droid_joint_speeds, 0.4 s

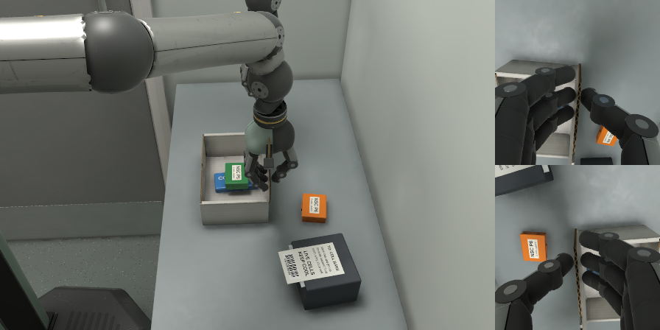R joints 86 -11 -116 47 -68 13 -33, 601 54 191, 1 0 -100, -100 -8 -1, 6, tips 0 -13 145, 23 11 146, 0 11 146, -23 11 146. L joints 95 42 -126 80 -59 9 -45, 575 351 187, -1 0 -100, 100 10 -1, 3, tips 0 12 145, 23 -11 146, 0 -9 147, -23 -10 147. Torso joints 899. Base. Camera 606 -665 932, -5 71 -70, 100 5 -2

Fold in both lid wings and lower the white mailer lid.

[-0.10, 0.24, 0.38, 0.36, -0.16, -0.43, 1.14, 1.00, 0.000, -0.004, 0.001, 0.000, -0.013, 0.000, 0.000, -0.013, 0.000, 0.000, 0.001, -0.002, -0.07, 0.13, 0.19, 0.24, -0.08, -0.18, 1.19, 1.00, 0.000, 0.004, -0.001, 0.000, 0.014, 0.000, 0.000, -0.001, -0.001, 0.000, -0.001, 0.001, -0.002, 0.000, 0.000, 0.000]
